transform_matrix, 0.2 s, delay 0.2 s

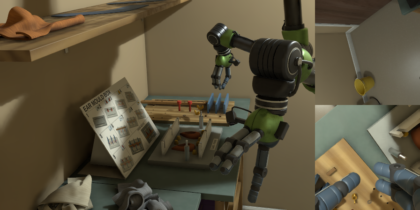R 204 -472 199, 19 6 -98, 89 40 20, 17, tips 0 -18 145, 12 16 147, -12 17 146. L 683 497 325, 66 30 -69, -63 -29 -72, 126, tips 0 75 145, 12 -74 147, -12 -74 147. Base. Camera 1018 1059 690, -30 -90 -31, -94 33 -5
right matrix: -0.405 0.894 0.191 0.204 0.914 0.400 0.065 -0.472 -0.019 0.201 -0.979 0.199; gripper: 0.017; thumb: 0.000 -0.018 0.145; index: 0.012 0.016 0.147; middle: -0.012 0.017 0.146
left matrix: 0.420 -0.627 0.656 0.683 -0.907 -0.291 0.303 0.497 0.001 -0.722 -0.691 0.325; gripper: 0.126; thumb: 0.000 0.075 0.145; index: 0.012 -0.074 0.147; middle: -0.012 -0.074 0.147
base: 0.000 0.000 0.000

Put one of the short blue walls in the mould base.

right matrix: 0.093 0.975 0.202 0.137 0.993 -0.077 -0.087 -0.567 -0.069 0.209 -0.976 0.197; middle: -0.012 0.016 0.146
left matrix: 0.420 -0.628 0.655 0.683 -0.907 -0.292 0.303 0.497 0.001 -0.722 -0.692 0.325
